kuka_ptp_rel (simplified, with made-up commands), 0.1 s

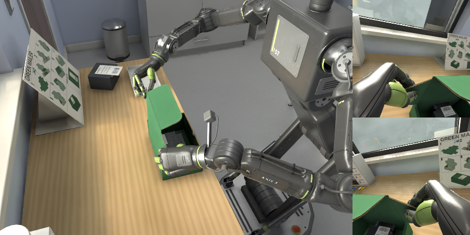R joints 41 56 -50 106 60 -32 66, 543 -153 980, 13 76 -64, 99 -12 7, 0, tips 15 37 124, 20 49 125, 3 50 125, -12 48 122, -28 49 109. L joints 34 47 -38 104 63 -40 53, 548 137 979, 9 -76 -64, -100 -6 -7, 0, tips 15 -39 124, 21 -52 126, 5 -53 124, -13 -51 122, -28 -50 109. Torso joints 455. Base. Camera 684 717 1641, -21 -72 -66, -96 29 -1

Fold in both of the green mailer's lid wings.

R: PTP_REL {A1 -2.92, A2 -1.51, A3 2.68, A4 3.16, A5 -8.57, A6 -5.09, A7 8.45}
R: SET_ring({ring_x -0.2, ring_y -1.2, ring_z -0.4})
L: PTP_REL {A1 -2.25, A2 -1.60, A3 1.74, A4 3.19, A5 -8.59, A6 -3.84, A7 8.55}
